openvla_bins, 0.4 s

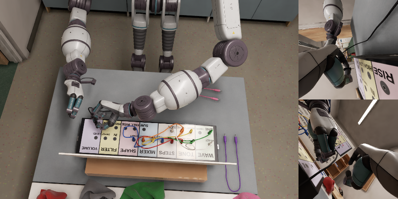R -333 80 1096, -21 98 -7, 37 2 -93, 12, tips 24 35 133, 26 81 135, 9 54 93. L -244 109 1149, -70 69 16, 66 72 -23, 0, tips 25 -42 134, 27 -68 136, 9 -56 78. Base. Camera 1194, 3 -43 -90

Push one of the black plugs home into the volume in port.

128 128 128 128 128 128 26 128 128 128 128 128 128 128 128 128 127 133 138 134 135 125 1 128 128 128 128 128 128 128 128 128 128 128 128
